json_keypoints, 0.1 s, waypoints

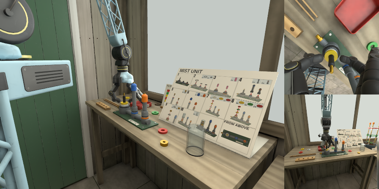R 566 -120 73, 0 -2 -100, 15 -99 2, 46, tips 0 -36 158, 30 120 161, 0 34 161, -30 117 164. Camera -216 -461 312, 93 28 -23, 28 -96 -1
{"arm": {"points": [566.3, -117.7, 193.0, 561.2, -87.1, 72.4, 571.3, -152.6, 73.6], "thumb": [0.0, -36.0, 157.9], "index": [30.3, 119.8, 161.4], "middle": [0.0, 33.5, 160.7], "ring": [-30.3, 116.8, 163.9]}}

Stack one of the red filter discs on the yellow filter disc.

{"arm": {"points": [566.8, -118.7, 196.9, 560.9, -86.9, 76.5, 571.8, -153.0, 77.2], "thumb": [0.0, -36.8, 158.1], "index": [30.3, 123.9, 157.3], "middle": [0.0, 33.7, 160.6], "ring": [-30.3, 124.6, 157.2]}}
